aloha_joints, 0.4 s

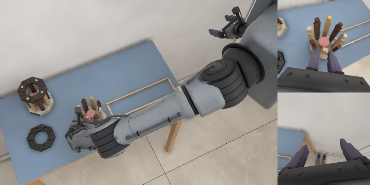R joints -49 -8 -1 129 9 -28 163, 317 -263 287, 77 -14 -62, -6 -99 15, 94. L joints 47 60 -112 61 4 30 -122, 438 458 138, 39 -49 -78, -78 -63 0, 26. Torso joints 683. Base. Camera -79 687 1493, 30 -33 -90, -70 -71 2
[0.824, 1.044, -1.952, 1.061, 0.077, 0.518, -2.126, 0.27, -0.849, -0.140, -0.019, 2.255, 0.157, -0.495, 2.849, 1.00, 0.683, 0.000, 0.000, 0.000]

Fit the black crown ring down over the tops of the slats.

[0.846, 1.083, -1.960, 1.102, 0.064, 0.516, -2.139, 0.27, -0.849, -0.141, -0.019, 2.255, 0.158, -0.495, 2.848, 1.00, 0.683, 0.000, 0.000, 0.000]
